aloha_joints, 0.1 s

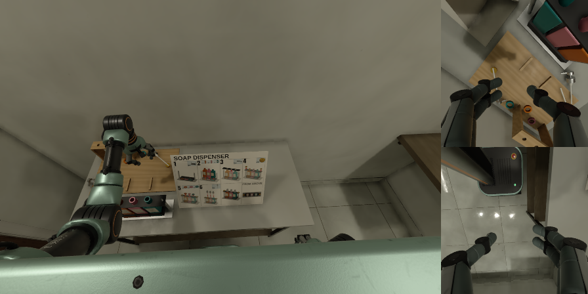R joints -58 31 134 16 -72 22, 129 -303 957, 0 0 -100, 100 0 0, 59, tips 0 -39 145, 12 38 146, -12 38 146. L joints 23 13 78 12 -101 -53, 533 328 1005, 0 0 -100, -63 77 0, 40, tips 0 29 146, 12 -28 147, -12 -28 147. Torso joints 935. Base. Camera 123 -4 1685, 56 -3 -83, -5 -100 0
[0.396, 0.221, 1.366, 0.212, -1.769, -0.928, 0.32, 0.000, 0.029, 0.146, 0.012, -0.028, 0.147, -0.012, -0.028, 0.147, -1.013, 0.546, 2.334, 0.288, -1.265, 0.387, 0.47, 0.000, -0.039, 0.145, 0.012, 0.038, 0.146, -0.012, 0.038, 0.146, 0.935, 0.000, 0.000, 0.000]

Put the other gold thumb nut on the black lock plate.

[0.530, 0.121, 1.177, 0.111, -1.705, -0.795, 0.32, 0.000, 0.029, 0.146, 0.012, -0.028, 0.147, -0.012, -0.028, 0.147, -1.013, 0.547, 2.334, 0.289, -1.264, 0.387, 0.48, 0.000, -0.039, 0.145, 0.012, 0.039, 0.147, -0.012, 0.039, 0.147, 0.935, 0.000, 0.000, 0.000]
